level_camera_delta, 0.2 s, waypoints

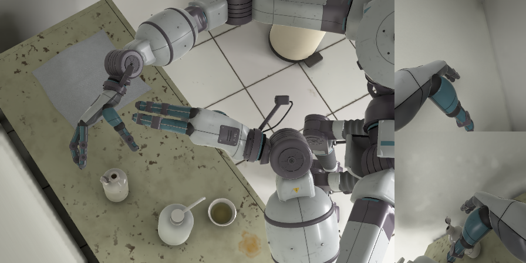R -116 1410 456, 33 29 -90, -94 0 -35, 119, tips 21 -14 152, 30 127 154, 6 130 155. L 27 1020 413, -75 54 38, 64 74 20, 119, tips 21 14 152, 30 -128 154, 6 -130 155. Camera 1565, 8 93 35, 100 -9 0

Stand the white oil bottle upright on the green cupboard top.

R484448544500501501500t500500501i500503499m500500500 L500500500500501500499t501500500i500499499m500500500
